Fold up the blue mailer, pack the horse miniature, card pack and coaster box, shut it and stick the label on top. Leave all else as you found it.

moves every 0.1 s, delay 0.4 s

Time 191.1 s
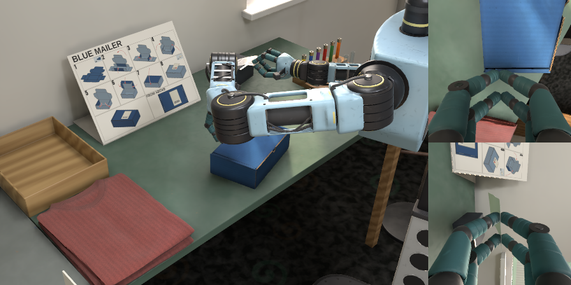C535 R539705659417511555491401506000t519495630i519507631m481508631r481496631e661693619 L507711563500600500586500449000t518506630i519493630m481495630r481509630e513648487

R499499428499499499500e497515465
R499498428499498499500e496514463
R499499428499498499500
R499499428499498499500
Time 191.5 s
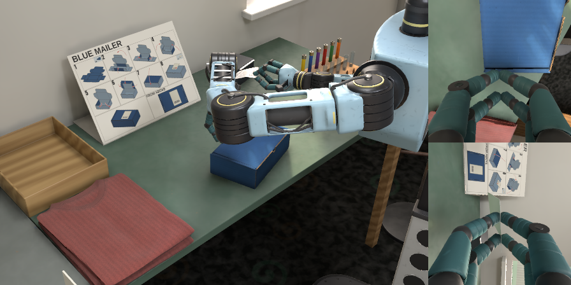C535 R539705640417513554489401507000t519495630i519507631m481508631r481496631e661696613 L507711563500600500586500449000t518506630i519493630m481495630r481509630e513648487

R499499428
R499499428499498499500
R499499427
R499499428499498498500
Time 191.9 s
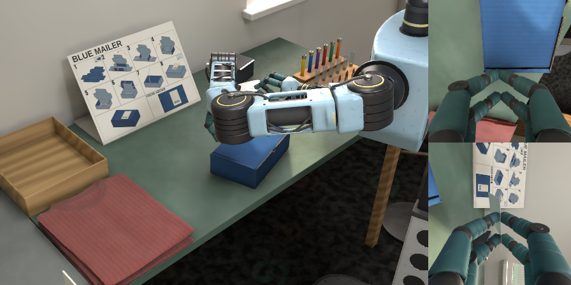C535 R538705618416515552488401508000t519495630i519507631m481508631r481496631e660700602 L507711563500600500586500449000t518506630i519493630m481495630r481509630e513648487

R500499435
R500499455
hold
R501499491
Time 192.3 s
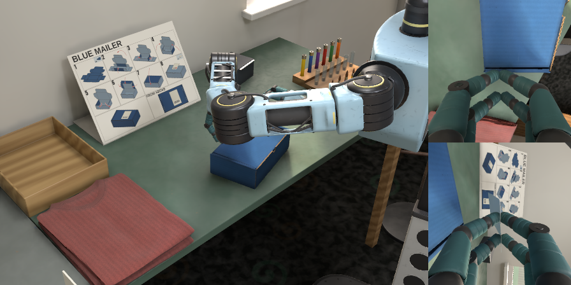C535 R538705596416516551486401508000t519495630i519507631m481508631r481496631e658703590 L507711563500600500586500449000t518506630i519493630m481495630r481509630e513648487

hold
hold
hold
hold
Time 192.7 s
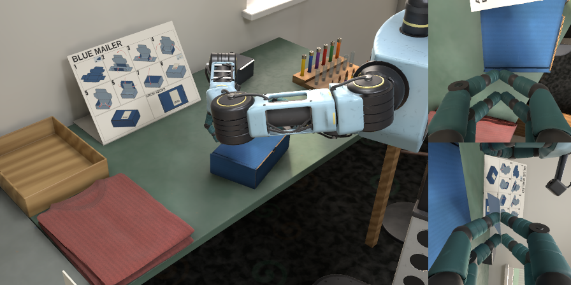C535 R538705582416518551485402509000t519495630i519507631m481508631r481496631e656704581 L507711563500600500586500449000t518506630i519493630m481495630r481509630e513648487

hold
R501500501
hold
R502500501
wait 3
R504511499498500497500 L512497518
